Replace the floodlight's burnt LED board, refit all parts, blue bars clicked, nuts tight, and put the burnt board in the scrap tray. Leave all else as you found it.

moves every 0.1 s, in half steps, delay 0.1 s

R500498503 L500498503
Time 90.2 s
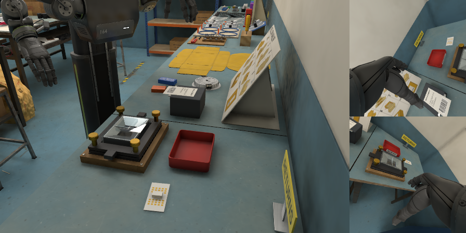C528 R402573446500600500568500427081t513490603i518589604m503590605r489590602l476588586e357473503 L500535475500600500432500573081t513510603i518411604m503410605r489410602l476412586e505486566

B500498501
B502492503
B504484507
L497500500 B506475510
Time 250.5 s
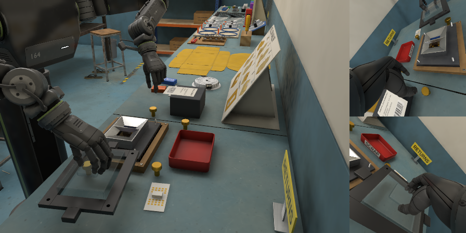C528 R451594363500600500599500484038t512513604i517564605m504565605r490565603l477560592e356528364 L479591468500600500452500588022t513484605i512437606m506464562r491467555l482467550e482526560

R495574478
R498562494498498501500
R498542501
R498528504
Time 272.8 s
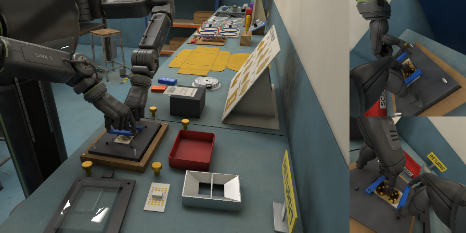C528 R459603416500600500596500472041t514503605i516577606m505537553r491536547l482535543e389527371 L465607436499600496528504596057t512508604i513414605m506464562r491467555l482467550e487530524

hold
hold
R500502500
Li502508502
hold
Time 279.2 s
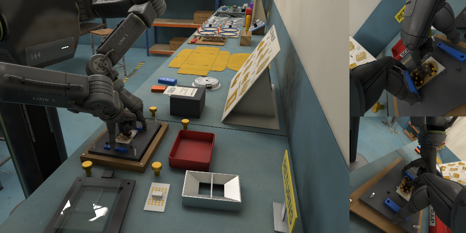C528 R458607413500600500528500596056t512493604i512586605m505537562r491534556l482533550e387539370 L464609434500600500404500529048t513502604i512420605m506464562r491467555l482467550e477524494

R500520503 L500500503i500505500
Lt500491501i500507501
Ri501498501 Lt501473499i502523499m500500498r500499498l501500498
R498518504 Lt503459493i504539493m500500497r500500497
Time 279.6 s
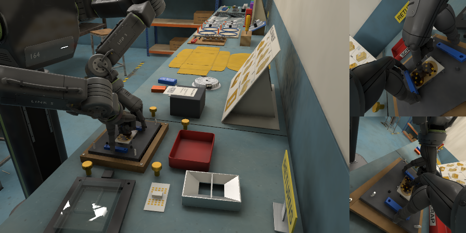C528 R458607413501600502528498596057t512493604i512588604m505537562r491534556l482533550e387540370 L464609434500600500404500529045t512500604i512423605m506464562r491467555l482467550e477524494

Lt503456491i504544490
Ri501496502 Lt504456490i504544489m500500497r500500498l501500498
Rt500499500i502495502 Lr500500498
L503496503m500500497r500500498l500500498e495492494
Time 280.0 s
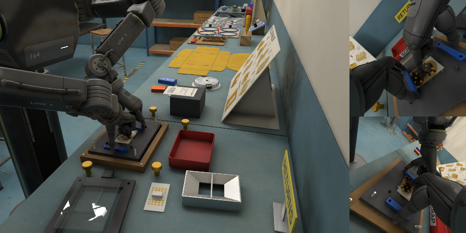C528 R458608413501600503528497596058t512493604i512589604m505537562r491534556l482533550e387541370 L464609434500600500404500529042t512497605i510424605m506463559r491466552l482467548e477524494

Ri502494502 L503494503t504457490r500500498l500500498e494486492
Ri502493502 L503490503e495480497
L503490503t503457490m500500498r500500498l500499498
Ri502492503 L503488503
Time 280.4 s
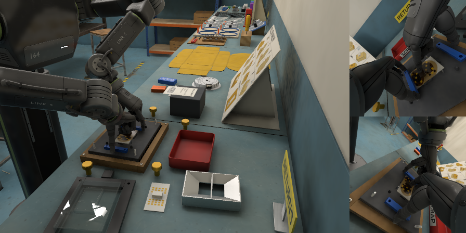C528 R458608413502600503528497596058t512492604i512589604m505537562r491534556l482533550e387541370 L464608434500600500404500529042t512497605i512424605m506463556r492467550l482467545e476522493

Ri503492503
Ri503491503 L501492502m500499498r500499499l500499499
Ri503491503 L501496502
L501496502
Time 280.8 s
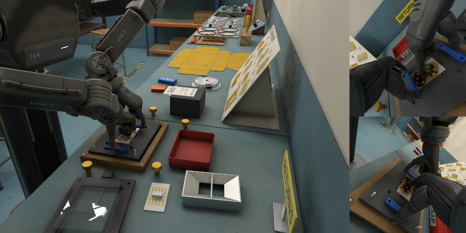C528 R458607413502600503529497596058t512492604i512588604m505537562r491534556l482533550e387541370 L464607434500600500404500529042t513497605i511423605m506463554r492466549l482466544e476521494

L500496503
Ri502491503 L500496503t502457490r500499499
hold
Ri502490503 L500496500
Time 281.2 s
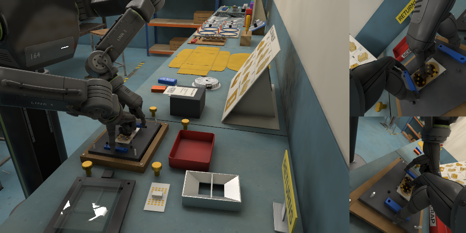C528 R458607413502600503529497596058t512492604i512588604m505537562r491534556l482533550e387541370 L464606434500600500404500528042t512497605i511424605m506462553r492465548l482465543e476521494

Ri503490503 L500496500
L501496502
L501496502
L501496502
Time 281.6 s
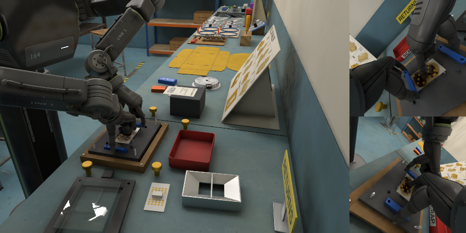C528 R458607413502600503529497596058t512492604i513587604m505537562r491534556l482533550e387541370 L464606434500600500404500528042t512497605i511423605m506462553r492465547l482465543e476520494

hold
Ri502489503 L501494502
L501492502
Ri503489503 L501488502
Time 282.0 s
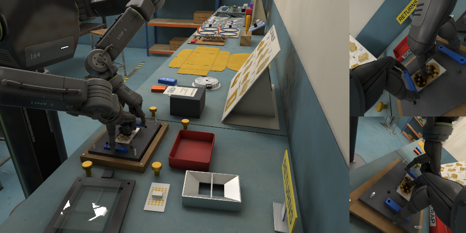C528 R458607413502600503529497596058t512492604i513587604m505537562r491534556l482533550e387541370 L464605434500600500404500528042t512497605i511423605m506462553r492465547l482465543e476520494

L500486503
Ri503488503 L500488503e495486497
L500492503e492482494
hold
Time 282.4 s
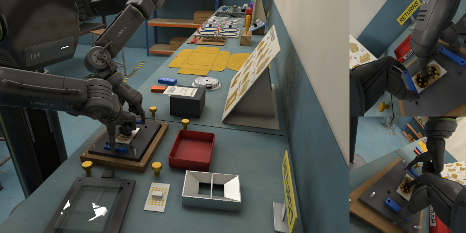C528 R458607413502600503529497596058t512492604i513588604m505537562r491534556l482533550e387541370 L464603434500600500404500528042t512497605i511423605m506462553r492465547l482465543e476519495

L500498500
hold
Ri502487503
hold
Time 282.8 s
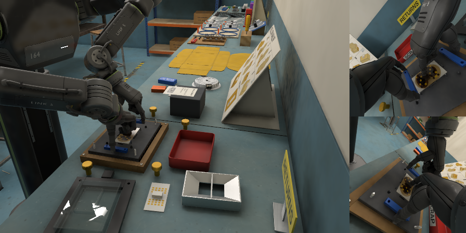C528 R458607413502600503529496596058t512492604i513588604m505537562r491534556l482533550e387541370 L464603434500600500404500528042t512497605i511423605m506462553r492465547l482465543e475517494

Ri502486503
Lt501458490i506545489r500499499
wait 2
Ri503486503
hold
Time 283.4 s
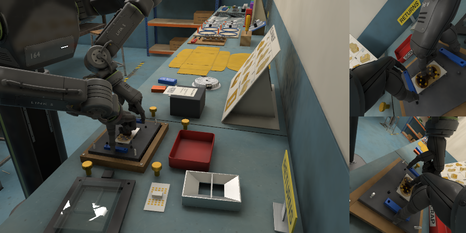C528 R458607414502600503529496596058t512492604i512587604m505537562r491534556l482533550e387541370 L464603434500600500404500528042t510497604i511424605m506462553r492464547l482465543e475517494

Ri503485503 L501500502
hold
hold
R497506500t500507500i501487502 L506482510500508500500t504465494i505537494
R497496500t500513500i500484501 L511464522500516500500t504470496i505532496
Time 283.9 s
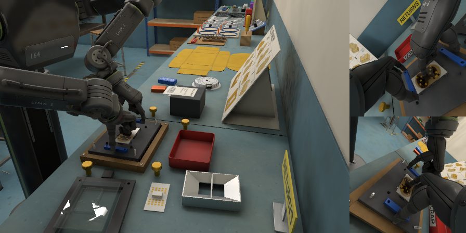C528 R458607414502600503529496596057t512492604i513587604m505537562r491534556l482533550e387541370 L464603434500600500404500529042t509497604i511424605m506462553r492464547l482465543e475517494

R498486501t500513500 L518460540500528500500t503474498i503528498
R497480503494504502500t500512500i500484501 L521468553500538500500t503477498i501525498e524462582
R499476508496530501500t500513500i500486500e489470493 L524478563500544500500t503479499i500523499e524468592
R502478512496560501500t500512500i500487500e478458490 L524482566500546500500t503480499i501521499
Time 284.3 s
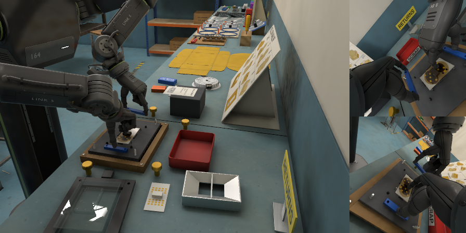C528 R458605413500600501533499595030t512510604i512569605m505537562r491534556l482533550e386538370 L468597441500600500412500547043t511498604i513423605m506462553r492464547l482465543e479510507

R503484519497582500500t500502500i500498500e481442493 L524484566500546500500t503481499i501520499e525492612
R505492525500592500500t501505499i501494499m500500499r500500499l500500499 L525486565500544500500t502482500i501519500e525510620
R505496527500590500500t500501500i500497500m500500501r501500500l500500501e509432508 L525488565500542500500e521522625
R504496530503586500500t500503500i500496500e512460508 L526488562500542500500t501483500i501518500e513522622
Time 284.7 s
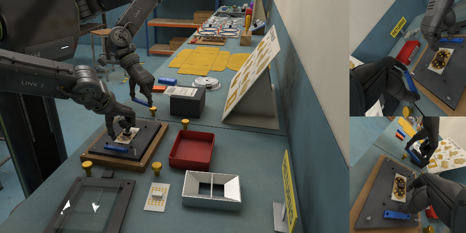C528 R459603416500600499569501572021t513516604i513562605m505537562r491534555l482533549e383530369 L472594451500600500425500566043t512499604i513424606m506462553r492464547l482465543e482509521

R503498531503584500500t500500501i500501500m500500501l500500501 L524488560500542500500e505522621
R504498530502588499500t500507499i500494499m500500499r500500499l500500499 L524488560500544500500e495524619
R507498528500594497500t500502500i500499500m500500499r499500500l500500499 L526486562500536500500t502483500i501517500e488526617
R511496525500596497500t500504499i500496500 L525486565500528500500e482526609
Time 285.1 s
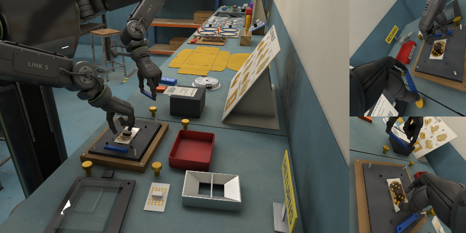C528 R459603421498600499595502531015t513520604i513558604m505537562r492534555l482533550e385527369 L476592461500600500443500582043t512499604i513424606m506462553r492464547l482465543e484513542

R511502525500592497500t500499501i500502501m500500501 L519488551500516500500e483520579
R509512524500582497500t500499500e560536528 Le490512545
R504522517500558497500i500501500e551528527
R502526509499532498500e535522520
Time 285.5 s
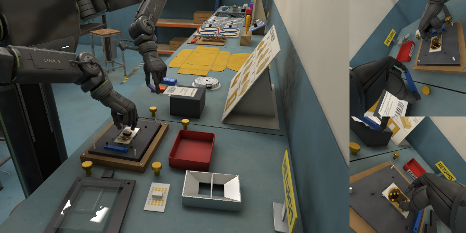C528 R462605425500600500597500477015t513520604i513559605m505536563r491533555l482533550e394536373 L480591469500600500452500588044t513499604i513424606m506462553r492464547l482465543e481516557

R498524501e516516510
R497516500e507512505
Re501506502
hold
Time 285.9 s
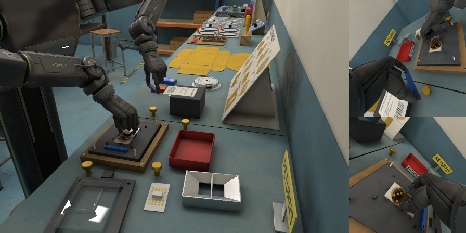C528 R461608425500600500596500472015t513520604i513559605m505536563r491533555l482533550e396538374 L480591468500600500452500588044t513499604i513424606m506462553r492464547l482465543e481516557

L498500501
hold
R498500501
hold
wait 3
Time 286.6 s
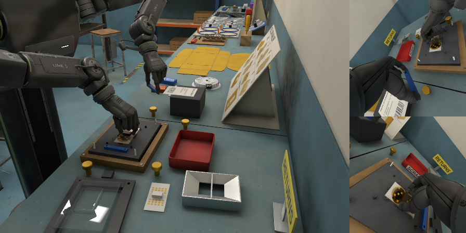C528 R462608426500600500596500472015t513520604i513559605m505536563r491533555l482533550e396538375 L480591468500600500452500588044t513499604i513424606m506462553r492464547l482465543e481516557

hold
R497500500 L497498500
L494498499
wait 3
R497500497
R496502495t500504500i500496500
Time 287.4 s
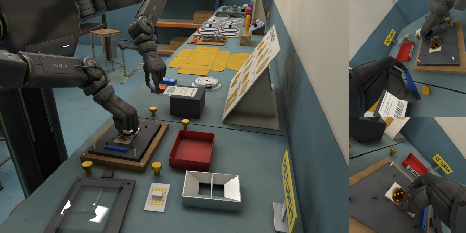C528 R462608426500600500596500472015t513520604i513559605m505536563r491533555l482533550e396538375 L479591468500600500452500588044t513499604i513424606m506462553r492464547l482465543e481516557

hold
Rt500504500
Rt500499500i500496500
hold
